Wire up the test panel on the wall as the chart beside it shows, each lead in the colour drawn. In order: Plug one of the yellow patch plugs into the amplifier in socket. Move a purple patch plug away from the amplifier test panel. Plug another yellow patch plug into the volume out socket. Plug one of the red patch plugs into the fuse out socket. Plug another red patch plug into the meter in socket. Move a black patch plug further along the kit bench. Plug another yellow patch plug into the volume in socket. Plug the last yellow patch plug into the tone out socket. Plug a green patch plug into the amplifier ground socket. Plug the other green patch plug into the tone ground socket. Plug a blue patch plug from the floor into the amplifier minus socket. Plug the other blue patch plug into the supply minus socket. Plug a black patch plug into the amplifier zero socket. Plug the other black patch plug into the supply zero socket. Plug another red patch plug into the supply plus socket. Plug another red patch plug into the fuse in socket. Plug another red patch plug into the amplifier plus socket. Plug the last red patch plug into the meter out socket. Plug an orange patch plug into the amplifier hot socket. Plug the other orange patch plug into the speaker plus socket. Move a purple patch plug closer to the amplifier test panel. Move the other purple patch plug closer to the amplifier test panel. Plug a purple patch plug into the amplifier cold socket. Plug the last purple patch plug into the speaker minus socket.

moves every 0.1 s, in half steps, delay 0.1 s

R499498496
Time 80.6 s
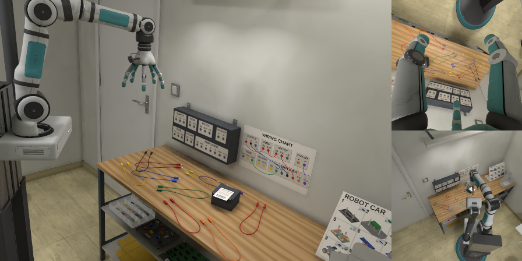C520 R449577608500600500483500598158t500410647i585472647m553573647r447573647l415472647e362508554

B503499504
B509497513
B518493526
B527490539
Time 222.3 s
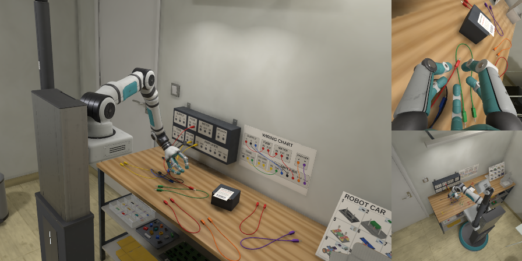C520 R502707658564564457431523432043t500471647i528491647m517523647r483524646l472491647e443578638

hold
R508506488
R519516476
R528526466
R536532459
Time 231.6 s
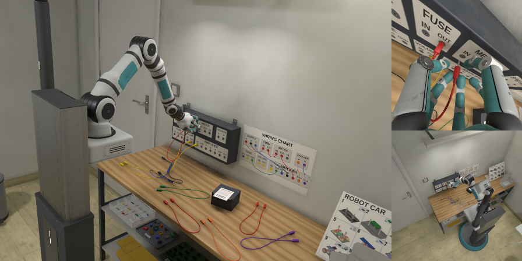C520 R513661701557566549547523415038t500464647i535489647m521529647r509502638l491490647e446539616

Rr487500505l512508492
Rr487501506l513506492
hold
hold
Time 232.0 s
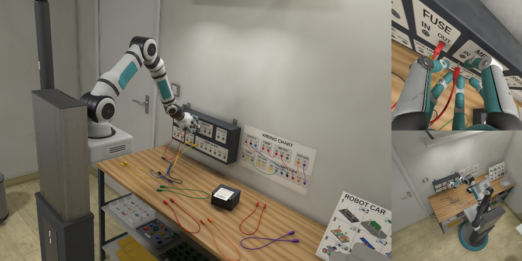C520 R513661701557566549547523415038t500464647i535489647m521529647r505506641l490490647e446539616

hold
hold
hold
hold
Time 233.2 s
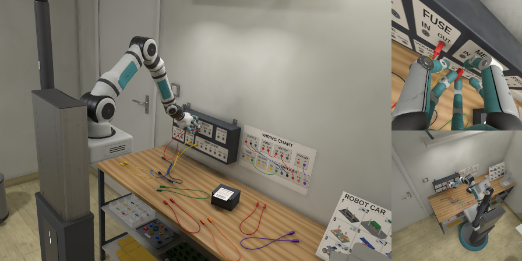C520 R513661701557566549547523415041t500464647i535489647m521529647r495512648l501490641e446539616

Rr502489494l504507496
Rr504487493l504507496
Rr505487492l502506497
Rr506489492l498504500
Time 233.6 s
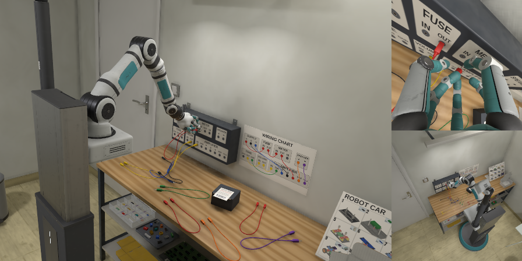C520 R513661701557566549547523415039t500464647i535489647m521529647r494508646l507493636e446539616

Rr503489494l505507494
Rr500494497
hold
Rr501497498
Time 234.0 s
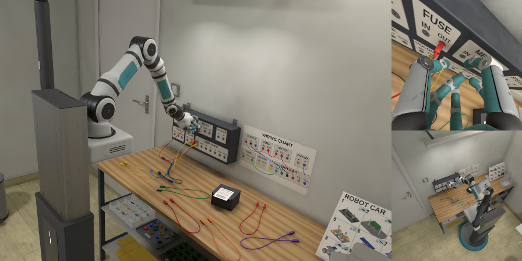C520 R513661701557566549547523415035t500464647i535489647m521529647r496499641l512499631e446539616

hold
hold
hold
hold
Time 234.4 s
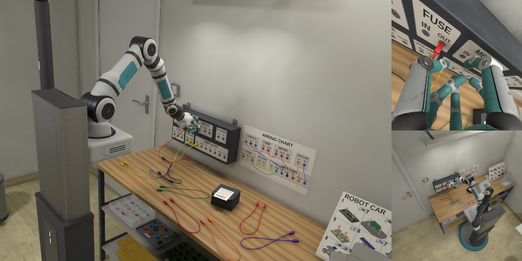C520 R513661701557566549547523415035t500464647i535489647m521529647r496498641l513499630e446539616

hold
hold
hold
hold
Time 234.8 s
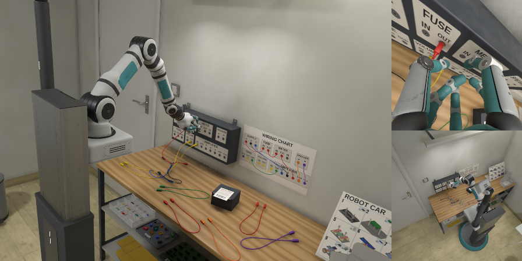C520 R513661701557566549547523415035t500464647i535489647m521529647r496498641l513499630e446539616

hold
R489498487t500507500i493502500m496494500r496507502l490498506
R477498474r486525506l460490516
R471500462502498499500
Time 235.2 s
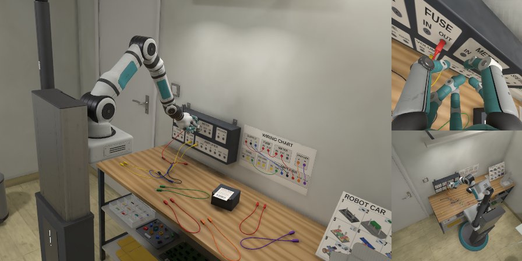C520 R511661699557566549547523415033t500469647i531490647m519526647r492506643l503497636e445537616

R470500456502496499500l469493511
R475506450500492500500r496508501l486498504
R480510448498488501500l495500501
R488516445498482501500
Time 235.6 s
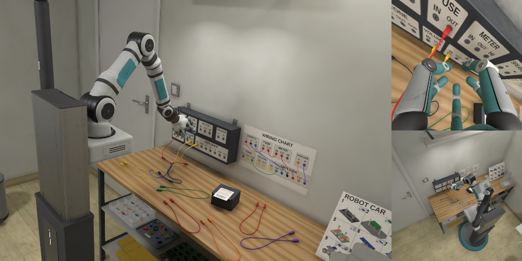C520 R505663688554566552552523418042t500471647i528491647m517523647r483523647l473491647e444533612

R494518445498478501500
R498524443499476503500
R496528439499474503500
R496534433498472501500
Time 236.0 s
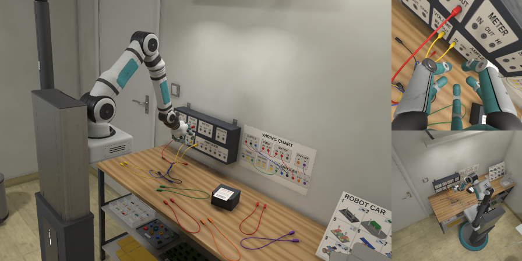C520 R504669676543567560566523428042t500471647i528491647m517523647r483523647l473491647e451533606

R497538430496470501500
R495546425496466501500
R494552421496464501500
R493548424499466503500
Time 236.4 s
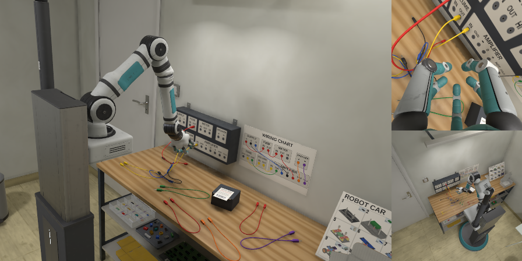C520 R503679660526569567581521446042t500471647i528491647m517523647r483523647l473491647e463538600

R490544433499470503500
R492534450498478501500
R494522466498486501500
R496510482
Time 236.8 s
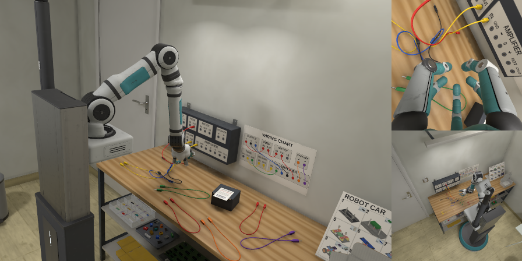C520 R501687649514570570589522461042t500471647i528491647m517523647r483523647l473491647e473543594

hold
hold
hold
R499498498500498500500
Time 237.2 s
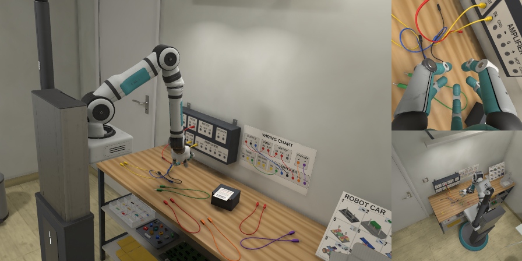C520 R501687648513570570589522461042t500471647i528491647m517523647r483523647l473491647e473544593

R500498500t500499500i501500500m501501500r499501500l498500500
R492500507504488499500t500495500i505499500m503504500r497504500l495499500
R480502516507474497500t500492500i508497500m505507500r495507500l492498500
R473502525511460496500
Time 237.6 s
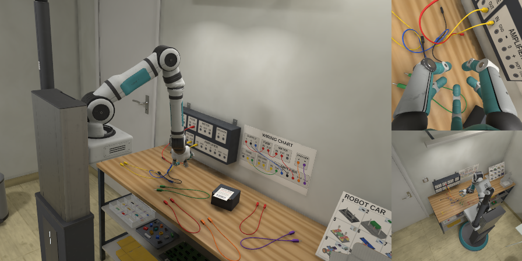C520 R498688651506568573593522471050t500466647i531490647m520526647r481526646l469490647e475545594

R465502532514448492500
R460504535516440492500
R455504534516436492500
R457504533514436492500
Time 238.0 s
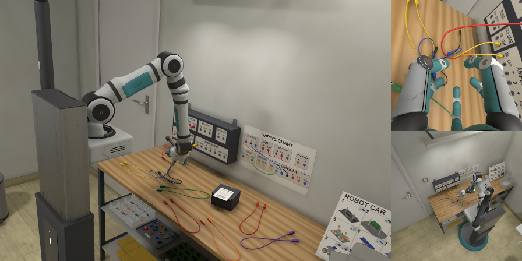C520 R489688659477560576597517516059t500463647i536488647m522530647r478530647l464489647e478553596

R461504532514436491500
R464504529512440491500
R468502523509446490500
R476502516506460493500
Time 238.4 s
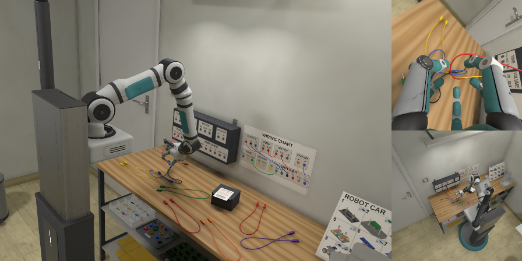C520 R480690665448557564580507559059t500463647i536488647m522530647r478530647l464489647e479560602

R486500509503476497500
R495498504501488497500
R497498499
hold
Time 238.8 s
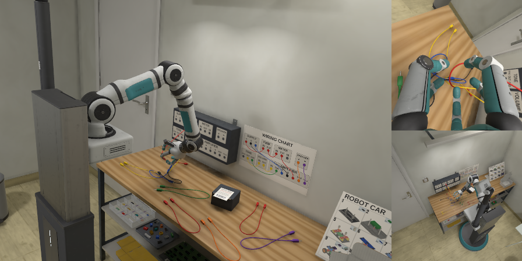C520 R478690666442557558573505568059t500463647i536488647m522530647r478530647l464489647e478562604

hold
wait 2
R493504505
R487512511
R479518519502500499500
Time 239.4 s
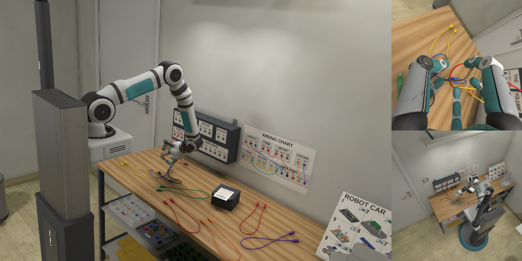C520 R477691667442557558573505568059t500463647i536488647m522530647r478530647l464489647e478563606

R475520524
R475522524
R476522522
R481518518
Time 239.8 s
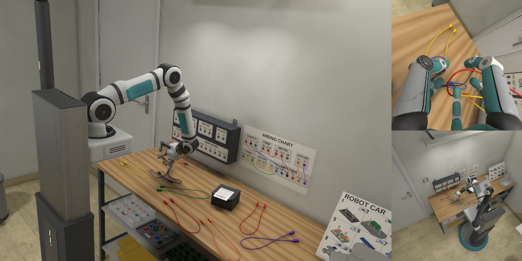C520 R472696673442557558573504568059t500463647i536488647m522530647r478530647l464489647e476567611

R487512511
R493504503
R497498499
hold
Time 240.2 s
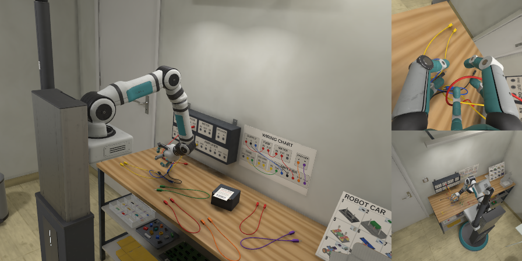C520 R469698675442557558573504568059t500463647i536488647m522530647r478530647l464489647e475569612

hold
Rt500499500i501500500m500501500r506491502l510503502
hold
Rr507491502l510503502
Rr507491501l511503501
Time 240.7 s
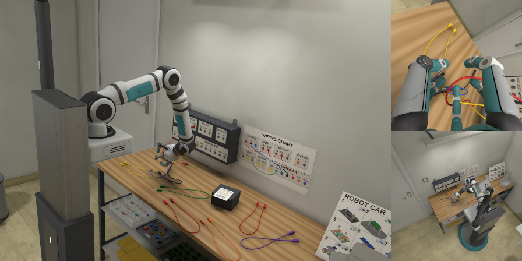C520 R470698675442557558573504568055t500462647i536488647m522531647r482524649l471491649e475569612

Rr507491500l511504500
Rr508489498l513504498
Rr510487495l516505495
Rr509488495l514504495
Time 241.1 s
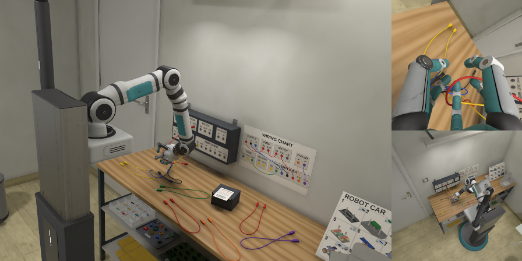C520 R470698675442557558573504568046t500462647i537488647m522531647r490513649l484495649e475569612

Rr506492496
hold
Rl503503498
hold
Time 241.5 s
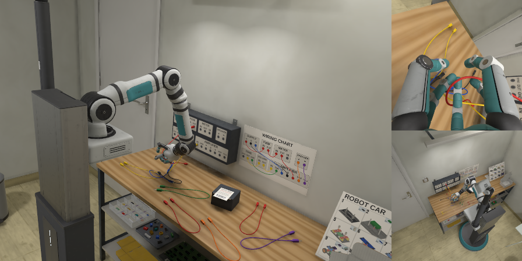C520 R470698675442557558573504568040t500462647i537488647m522531647r498507645l494495645e475569612

R500498496
R507494489500502500500
R513490478500504500500
R523484466500504500500
R529482457500506500500
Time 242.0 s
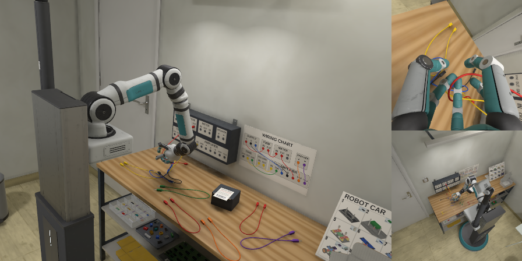C520 R473697671444557560575504566040t500462647i537488647m522531647r498507645l494495645e477567609

R530480455500506500500
R530480455500506500500
R532478456500506500500
R534476459500506500500
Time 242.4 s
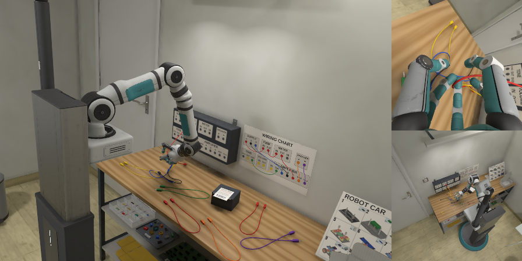C520 R480692661447557563578504562040t500462647i537488647m522531647r498507645l494495645e480562601

R536476465500504500500
R541474474500504500500
R546472480500504500500
R547472482500504500500
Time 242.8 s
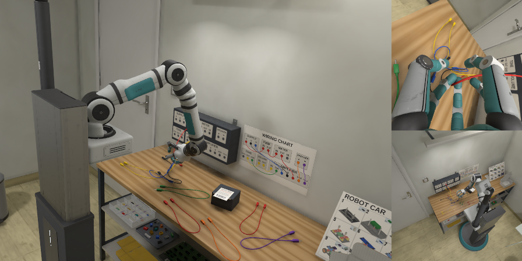C520 R489687656449557564580504560040t500462647i537488647m522531647r498507645l494495645e482559595

R547472484500504500500
R548470486500506500500
R546470485500506500500
R547470484500504500500
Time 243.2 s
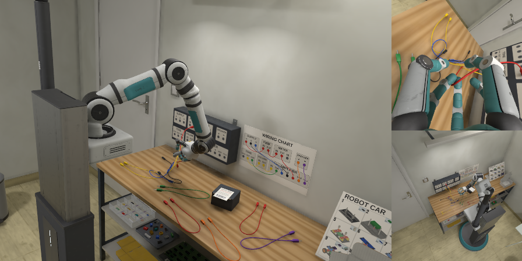C520 R500681653452557566583504556040t500462647i537488647m522531647r498507645l494495645e484557590

R546470485500504500500
R547470489500506500500
R545468494500506500500
R544464498502506499500
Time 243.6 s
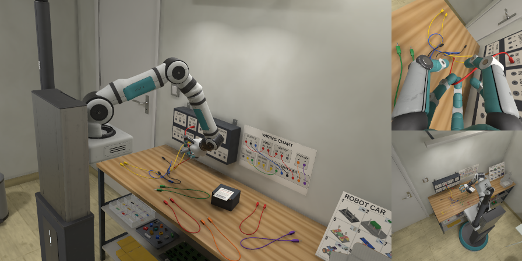C520 R511674650454557568585504553040t500462647i537488647m522531647r498507645l494495645e484555586

R543462501502506499500
R541462502500506500500
R541462502500506500500
R539464500500506500500
